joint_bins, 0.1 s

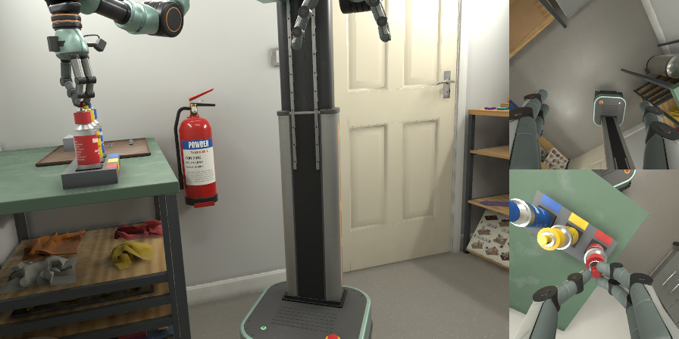R joints 37 13 63 10 -102 -79, 594 -350 1056, -2 0 -100, 30 95 -1, 5, tips 0 -12 145, 12 11 146, -12 9 147. L joints 39 -1 76 -1 -115 90, 597 233 1133, 0 0 -100, 0 -100 0, 126, tips 0 75 145, 12 -74 147, -12 -74 147. Torso joints 943. Base. Camera 1331 357 1058, -91 -36 -20, -36 93 -6

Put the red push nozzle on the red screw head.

128 128 127 128 129 128 5 128 128 128 128 128 128 128 128 128 128 128 128 128 128 128 255 128 128 128 128 128 128 128 128 128 128 128 128 128
